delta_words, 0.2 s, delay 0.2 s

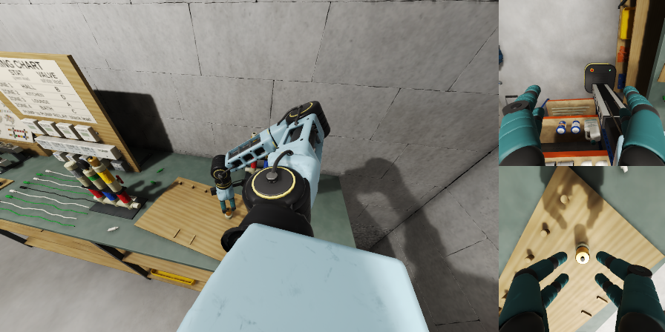R -95 611 414, 1 100 0, 31 0 -95, 39, tips 19 -28 131, 19 28 131, -19 28 131, -19 -28 131. L -301 270 -269, 0 100 0, 27 0 96, 112, tips 19 66 131, 19 -66 131, -19 -66 131, -19 66 131. Base. Head -74 43. Camera 716, 0 68 73, 100 0 0

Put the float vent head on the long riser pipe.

R down 4 near 1 tipaway 0 open 1t500500500i500500500m500500500r500500500 L right 1 B500500500 E501500
